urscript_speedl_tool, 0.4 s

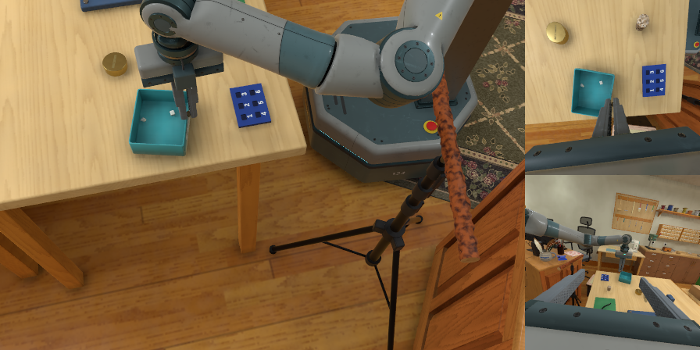R -106 600 1034, 16 19 -97, -99 -1 -17, 128. L -109 824 526, -1 100 -2, 96 1 27, 6. Camera 898, 3 90 44, 100 -3 0

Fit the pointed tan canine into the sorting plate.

speedl(in_tool([0.000, 0.000, 0.000, 0.00, 0.00, 0.00]), a=5) # right
rq_move(0) # right
speedl(in_tool([0.049, 0.203, 0.040, 0.00, 0.01, 0.07]), a=5) # left
rq_move(245) # left
